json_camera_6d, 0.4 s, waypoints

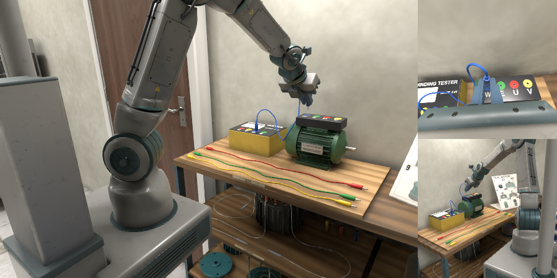R 331 -130 908, 52 47 71, 74 17 -65, 10. Camera 406, -6 -95 -31
{"arm": {"position": [0.331, -0.130, 0.908], "rotation": [0.423, -0.869, 0.258, 0.739, 0.166, -0.653], "gripper": 0.010}}

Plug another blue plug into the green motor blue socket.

{"arm": {"position": [0.330, -0.113, 0.915], "rotation": [0.423, -0.868, 0.259, 0.740, 0.166, -0.652], "gripper": 0.000}}
